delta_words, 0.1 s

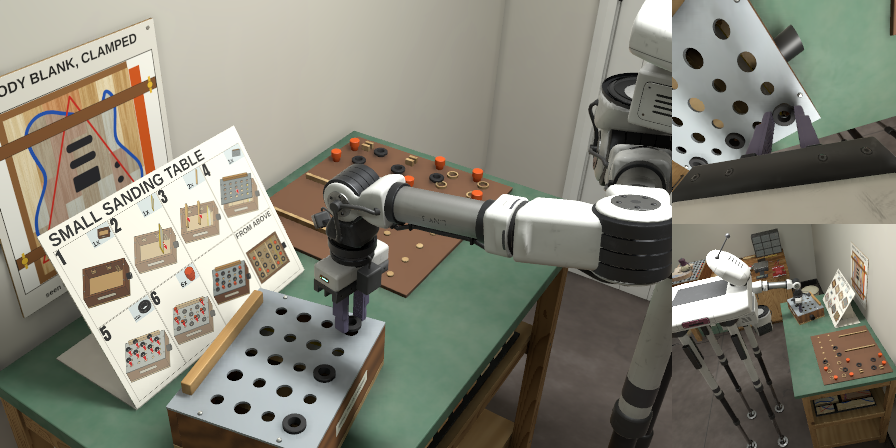R 20 787 892, -1 100 0, 70 1 71, 29. Base. Camera 1758, 0 57 82, 100 0 0

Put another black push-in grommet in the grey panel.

R down 5 close 29
